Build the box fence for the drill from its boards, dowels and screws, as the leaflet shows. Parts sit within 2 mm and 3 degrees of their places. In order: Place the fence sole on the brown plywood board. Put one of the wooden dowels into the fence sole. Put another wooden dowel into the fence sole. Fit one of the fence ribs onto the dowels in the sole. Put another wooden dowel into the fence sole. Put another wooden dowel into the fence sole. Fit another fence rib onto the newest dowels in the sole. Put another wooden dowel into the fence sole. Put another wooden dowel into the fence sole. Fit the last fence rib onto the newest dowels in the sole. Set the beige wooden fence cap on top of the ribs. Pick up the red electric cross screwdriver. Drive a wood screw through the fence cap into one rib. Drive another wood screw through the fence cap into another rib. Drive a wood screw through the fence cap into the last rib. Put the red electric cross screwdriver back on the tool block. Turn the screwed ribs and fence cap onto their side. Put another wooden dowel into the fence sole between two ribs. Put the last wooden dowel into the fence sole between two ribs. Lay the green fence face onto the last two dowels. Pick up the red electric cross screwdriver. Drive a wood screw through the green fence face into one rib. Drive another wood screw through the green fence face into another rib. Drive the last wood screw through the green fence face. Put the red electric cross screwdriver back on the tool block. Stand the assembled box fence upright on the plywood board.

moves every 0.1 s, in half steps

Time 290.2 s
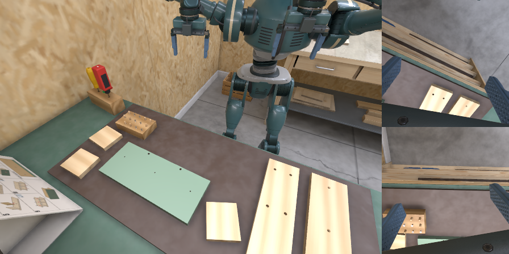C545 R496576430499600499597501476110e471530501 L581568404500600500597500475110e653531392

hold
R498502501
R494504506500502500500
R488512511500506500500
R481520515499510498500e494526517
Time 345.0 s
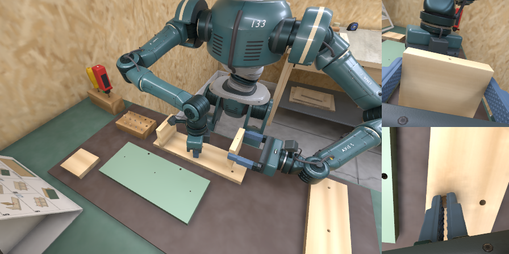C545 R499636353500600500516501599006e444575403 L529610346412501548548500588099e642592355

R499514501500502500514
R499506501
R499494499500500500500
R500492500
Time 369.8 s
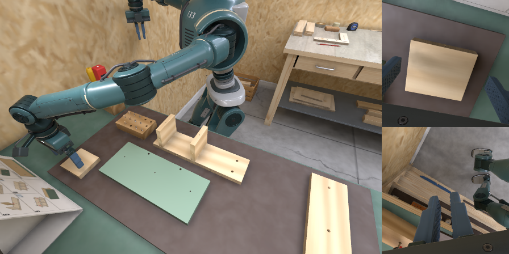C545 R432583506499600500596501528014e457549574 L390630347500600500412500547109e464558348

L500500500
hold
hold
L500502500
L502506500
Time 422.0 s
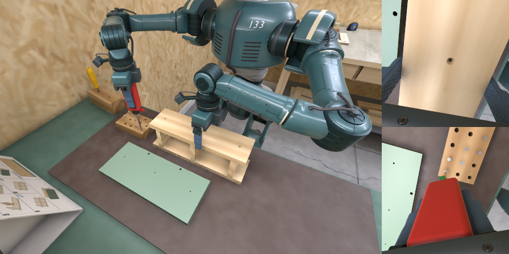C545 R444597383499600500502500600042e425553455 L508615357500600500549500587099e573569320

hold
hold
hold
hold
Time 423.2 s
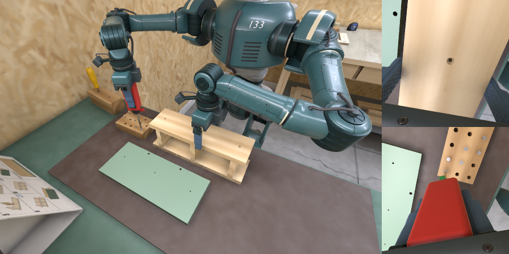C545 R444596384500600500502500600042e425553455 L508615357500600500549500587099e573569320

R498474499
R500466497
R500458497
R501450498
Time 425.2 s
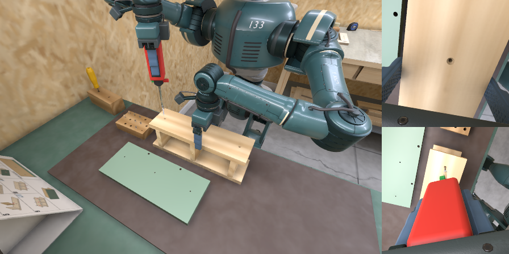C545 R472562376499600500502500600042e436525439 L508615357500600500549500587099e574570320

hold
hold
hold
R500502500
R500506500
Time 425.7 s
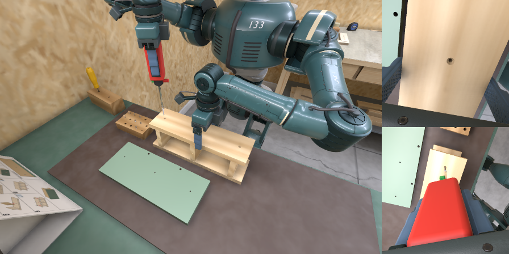C545 R472563376500600500502500600042e436525439 L508615357500600500549500587099e574570320

R500510500
R501514498
R500516500
R500514500
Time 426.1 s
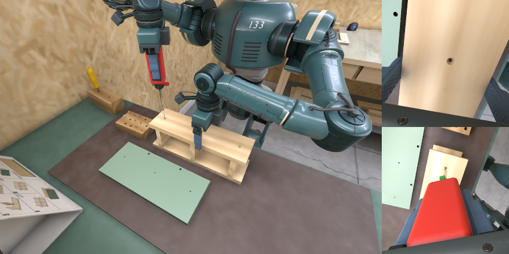C545 R472566376499600500502500600042e435527439 L508615357500600500549500587099e574570320

R500514500
R500514500
R500514500
R500514500
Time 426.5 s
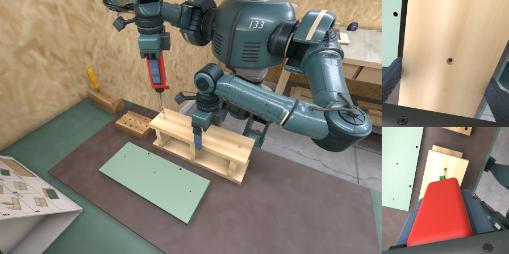C545 R472569376500600500502500600042e435528439 L508615357500600500549500587099e574570320

R500512500
R500508500
R500506500
R500510500
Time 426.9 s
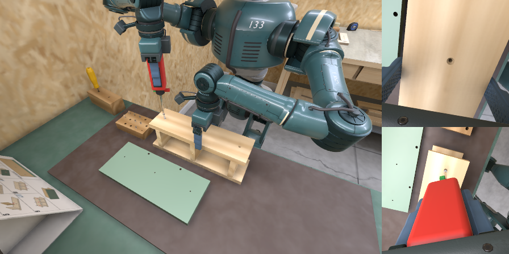C545 R472571376499600500502500600042e434529439 L508615357500600501549500587099e573570320

R500514500
R500518500
R499522502
R497526500
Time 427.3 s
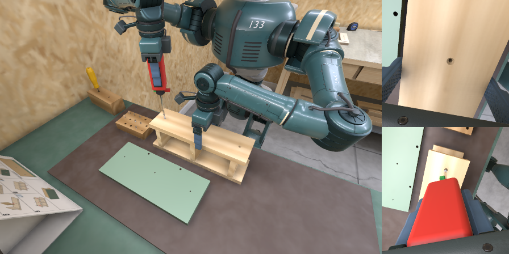C545 R472571376499600499502501600042e434529439 L508615357500600500549500587099e573570320

R497528500
R497530500
R497532500
hold
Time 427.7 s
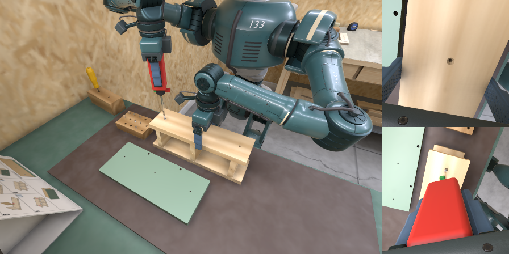C545 R472571376499600498502502600042e434529439 L508615357500600500548500588099e574570320

hold
R496532502
R496534502
hold
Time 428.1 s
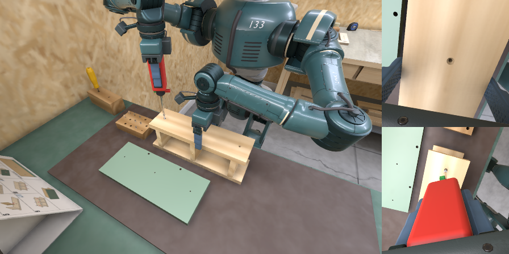C545 R472572376499600499502501600042e434529439 L508615357499600501548500588099e574570320

hold
R498528499 L500504500501500498500
R498528499
hold
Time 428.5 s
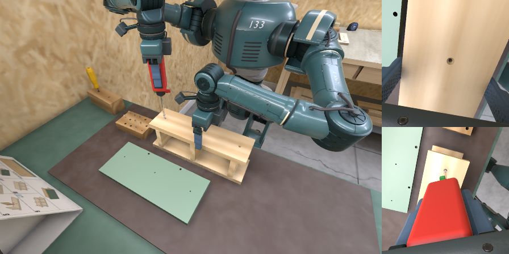C545 R472572376499600500502500600042e434529439 L508615357499600501549500587099e574570320

hold
R498528499
hold
hold
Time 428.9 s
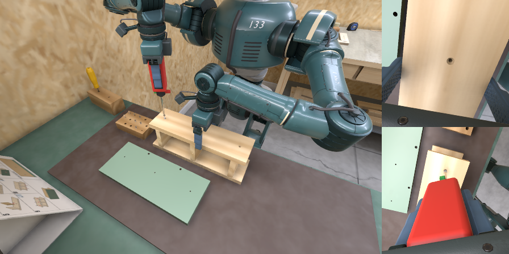C545 R472573376499600500501500600042e434530439 L508615357499600501549500587099e574570320

hold
R498526499
R498526499
hold
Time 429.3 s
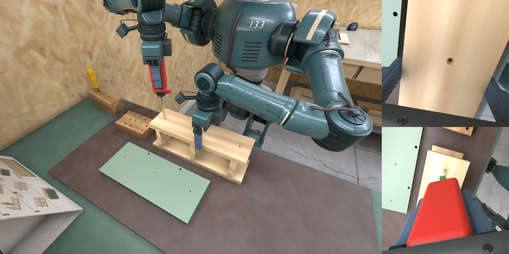C545 R472573376499600500501500600042e434530439 L508615357499600501548500587099e574570320

hold
hold
R498524499
hold
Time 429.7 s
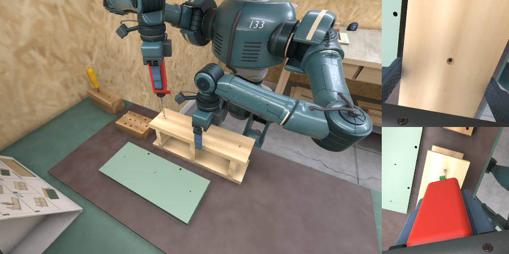C545 R472573376499600500501500600042e434530439 L508615357499600501548500587099e574570320

hold
hold
hold
hold
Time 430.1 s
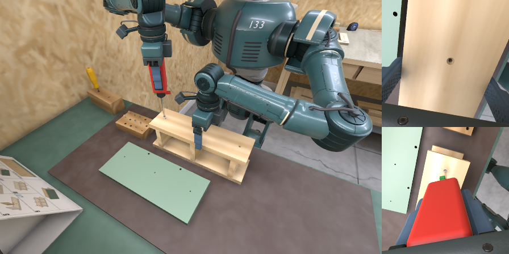C545 R472574376499600500501500600042e434530439 L508615357499600501548500587099e574570320

hold
hold
R498520499
hold
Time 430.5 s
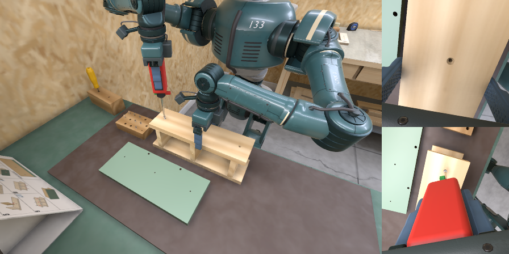C545 R472574376499600500501500600042e434530439 L508615357499600501548500587099e574570320

R498520499
hold
R498522499
hold
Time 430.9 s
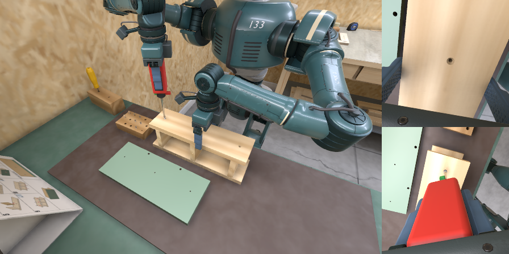C545 R472574376499600500501500600042e434530439 L508615357499600501548500587099e574570320

hold
hold
R498522499
hold
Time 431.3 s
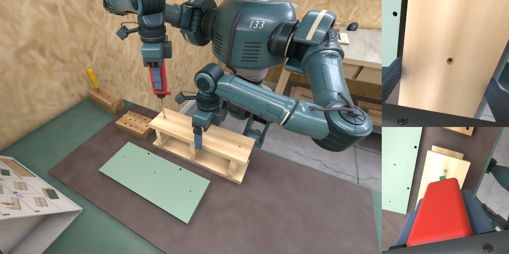C545 R472574376499600500501500600042e434530439 L508615357499600501548500587099e574570320

hold
R498522499
hold
hold
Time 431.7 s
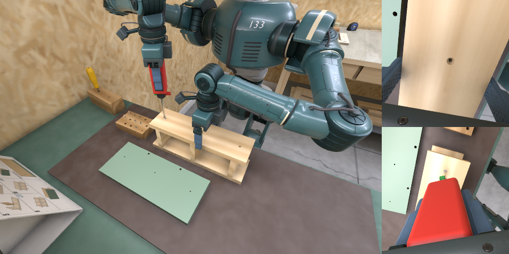C545 R472574376499600500501500600042e434531439 L508615357499600501548500587099e574570320

R497524498
hold
hold
R497524500
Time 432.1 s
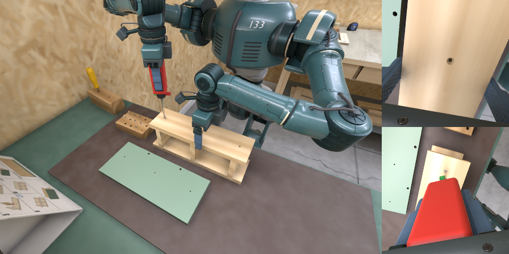C545 R472575376499600500501500600042e434531439 L508615357499600501548500587099e574570320

hold
R498524499
hold
R497524498
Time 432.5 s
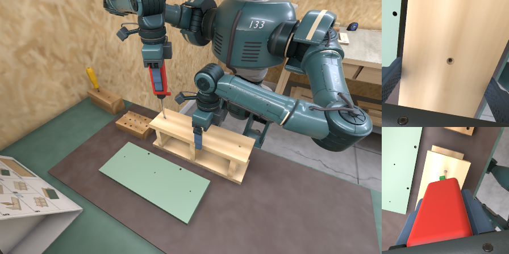C545 R472575376499600500501500600042e434531439 L508615357499600501548500587099e574570320

hold
R497524500
R498526499
hold
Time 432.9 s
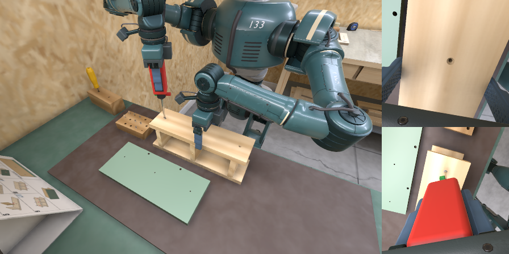C545 R472575376499600500501500600042e434531439 L508615357499600501548500587099e574570320

hold
hold
R497526500
hold
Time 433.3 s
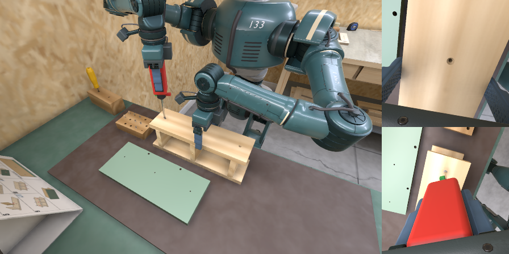C545 R472575376499600500501500600042e434531439 L508615357500600501548500587099e574570320

hold
R497526498
hold
R498526499
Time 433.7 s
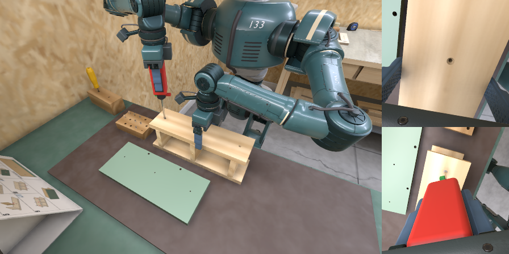C545 R472575376499600500501500600042e434531439 L508615357500600501548500587099e574570320

hold
R498526499
R496528499
hold
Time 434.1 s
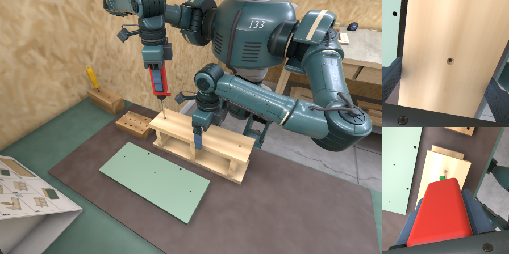C545 R472576376499600500501500600042e434531439 L508615357499600501548500588099e573570320

hold
R498528499
hold
R498528499
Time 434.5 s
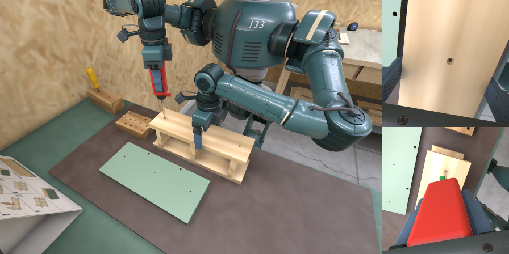C545 R472576376499600500500500600042e434531439 L508615357499600501548500588099e574570320

hold
hold
R497528498
hold
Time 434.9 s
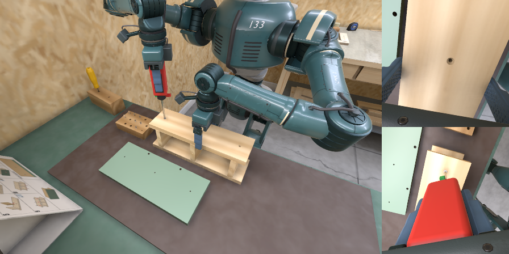C545 R472576376499600500500500600042e434531439 L508615357499600501548500588099e574570320

R498528499
hold
R498528499
R496528499
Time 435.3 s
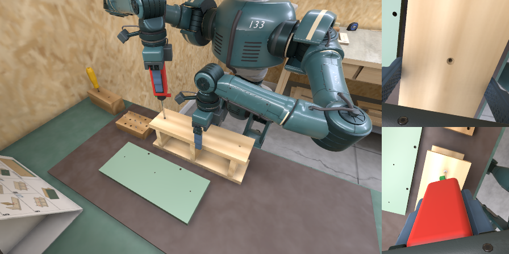C545 R472576376499600500500500600042e434531439 L508615357499600501548500588099e574570320

hold
hold
hold
hold
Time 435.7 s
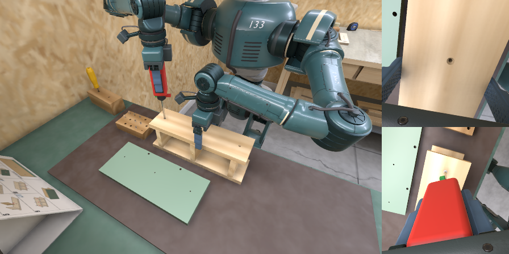C545 R472576376499600500500500600042e433532439 L508615357499600501548500588099e574570320

hold
R498526499
hold
hold
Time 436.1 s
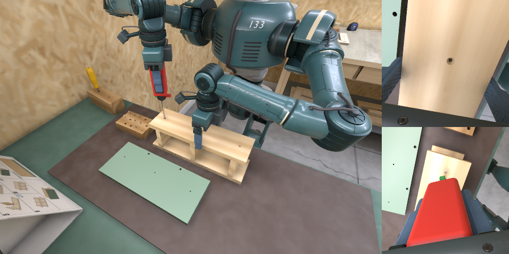C545 R472577376499600500500500600042e434532439 L508615357499600501548500588099e574570320

hold
hold
hold
hold
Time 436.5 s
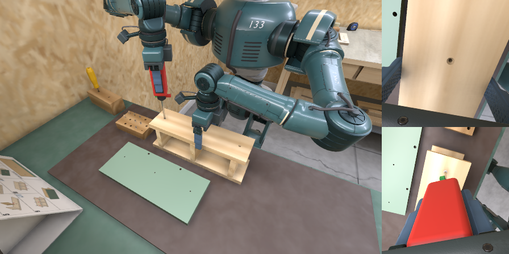C545 R472577376499600500500500600042e434532439 L508615357499600501548500588099e574570320

hold
hold
hold
hold
